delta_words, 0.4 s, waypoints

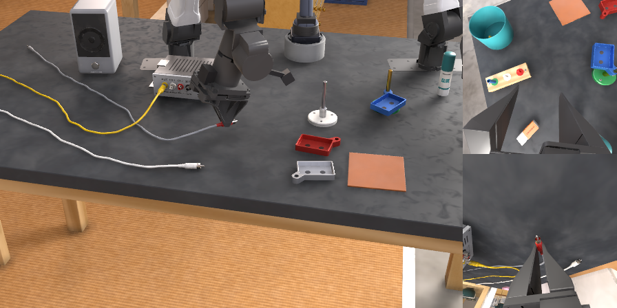R -17 616 1080, -35 94 -2, 47 16 -87, 10. L 490 553 1132, -25 83 -50, -71 20 68, 75. Camera 650, -1 54 84, 100 1 0

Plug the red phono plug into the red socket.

R left 61 up 8 away 50 tipaway 9 ccw 24 tipleft 7 close 10 L right 0
